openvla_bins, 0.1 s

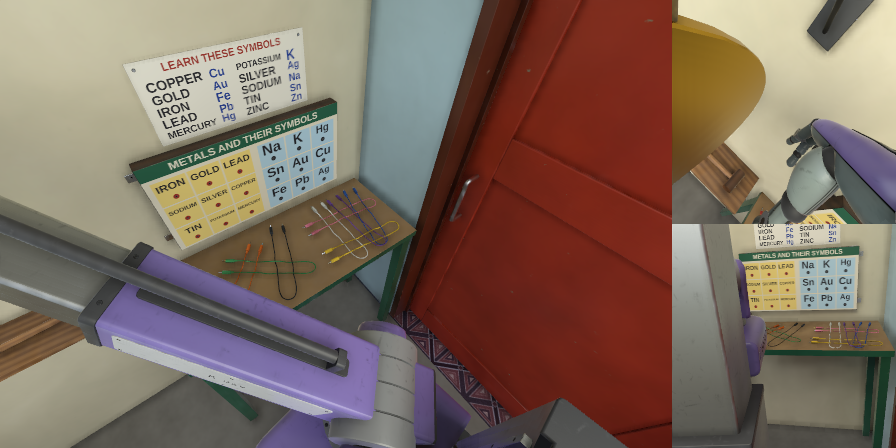R -639 -1 447, 0 67 74, -69 -54 48, 81, tips 15 -10 122, 18 103 119, 4 69 118, -13 73 121, -27 84 105. Base. Camera 855, 0 -67 -74

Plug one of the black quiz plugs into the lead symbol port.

128 128 128 128 128 128 178 128 128 128 128 128 128 128 128 128 129 127 124 129 126 120 128 128 128
